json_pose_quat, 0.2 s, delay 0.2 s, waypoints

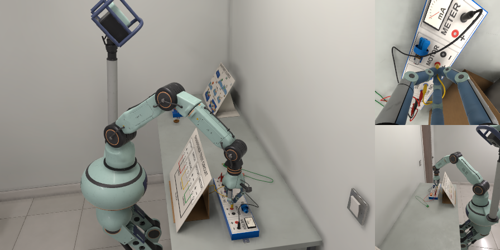R 445 -352 82, -3 0 -100, -100 5 3, 0, tips 0 -9 146, 7 4 147, -7 4 146. Base. Camera 150 -1453 1054, 9 88 -47, 99 -13 -4
{"arm": {"position": [0.445, -0.352, 0.082], "rotation": [0.010, 0.689, -0.725, -0.011], "gripper": 0.000, "thumb": [0.000, -0.009, 0.146], "index": [0.007, 0.004, 0.147], "middle": [-0.007, 0.004, 0.146]}, "base": [0.000, 0.000, 0.000]}

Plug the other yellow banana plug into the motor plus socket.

{"arm": {"position": [0.445, -0.352, 0.073], "rotation": [0.012, 0.688, -0.725, -0.011], "thumb": [0.000, 0.000, 0.142], "index": [-0.005, -0.003, 0.140], "middle": [0.004, -0.002, 0.140]}, "base": [0.000, 0.001, 0.000]}
